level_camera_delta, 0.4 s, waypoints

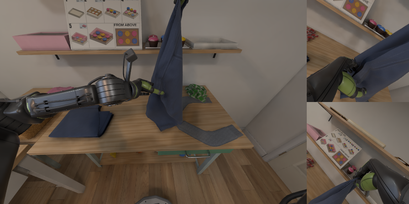R 80 -38 442, -21 86 46, -36 -51 78, 0, tips 15 40 125, 22 51 126, 5 51 126, -12 47 122, -28 49 109. L 16 246 377, 83 46 31, 42 -18 -89, 62, tips 15 -8 125, 21 -85 125, 4 -85 125, -13 -86 122, -27 -88 109. Base. Head -7 40. Camera 1408, 0 65 76, 100 0 0

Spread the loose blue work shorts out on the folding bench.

R500499500500500500500t505535482i496479490m501489495r500500500l500500500 L500500500500500500501t500500500i500500500m500500500r500499500l500500500 E501500
